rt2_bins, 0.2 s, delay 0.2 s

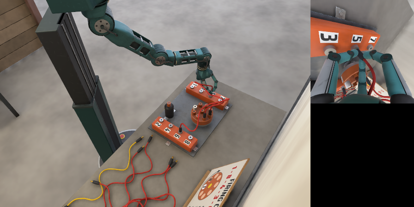R 597 57 105, 38 -46 -81, 49 -64 59, 14, tips 0 -21 153, 10 6 149, -11 6 148. Base. Camera 335 -910 1180, -5 64 -77, 100 -1 -8

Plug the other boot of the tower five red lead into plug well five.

0 128 129 131 128 128 128 255 128 128 128 128 128 128 128 128 128 128 128 128
